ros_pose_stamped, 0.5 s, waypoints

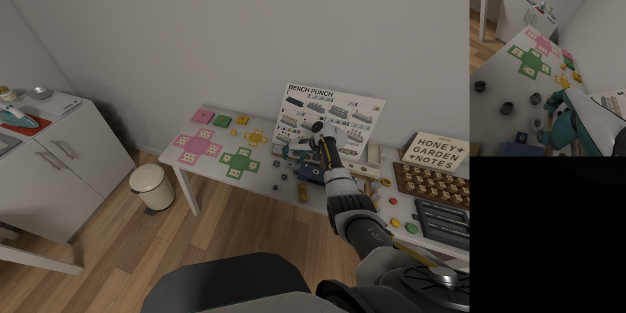R 553 -367 848, 2 2 -100, 70 71 3, 42, tips 15 19 124, 23 75 125, 6 75 125, -10 40 66, -21 39 60. Base. Camera 71 -18 1517, 63 -10 -77, -17 -99 0
pose: {position: {x: 0.5529, y: -0.3670, z: 0.8479}, orientation: {x: 0.381, y: 0.925, z: 0.015, w: 0.006}}
gripper: {position: 0.0416}
thumb: {thumb_x: 0.0150, thumb_y: 0.0186, thumb_z: 0.1243}
index: {index_x: 0.0234, index_y: 0.0752, index_z: 0.1254}
middle: {middle_x: 0.0061, middle_y: 0.0752, middle_z: 0.1254}
ring: {ring_x: -0.0101, ring_y: 0.0402, ring_z: 0.0662}
little: {little_x: -0.0215, little_y: 0.0392, little_z: 0.0599}
base: {forward: 0.0000, left: 0.0000, turn_left: 0.000}

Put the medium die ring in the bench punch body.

pose: {position: {x: 0.5520, y: -0.3677, z: 0.8210}, orientation: {x: 0.381, y: 0.924, z: 0.015, w: 0.006}}
gripper: {position: 0.0395}
thumb: {thumb_x: 0.0150, thumb_y: 0.0216, thumb_z: 0.1243}
index: {index_x: 0.0234, index_y: 0.0727, index_z: 0.1254}
middle: {middle_x: 0.0061, middle_y: 0.0728, middle_z: 0.1253}
ring: {ring_x: -0.0101, ring_y: 0.0395, ring_z: 0.0657}
little: {little_x: -0.0209, little_y: 0.0393, little_z: 0.0590}
base: {forward: 0.0000, left: -0.0002, turn_left: 0.000}
